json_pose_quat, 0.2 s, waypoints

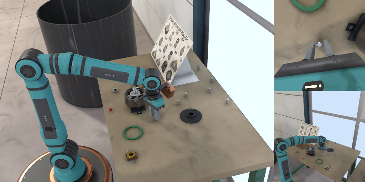R 574 -114 35, 0 0 -100, -42 91 0, 30. Base. Camera 344 -1288 1063, 11 80 -59, 98 -20 -10
{"arm": {"position": [0.574, -0.114, 0.035], "rotation": [0.001, -0.216, 0.976, -0.001], "gripper": 0.030}, "base": [0.000, 0.000, 0.000]}

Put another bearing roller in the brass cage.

{"arm": {"gripper": 0.000}}
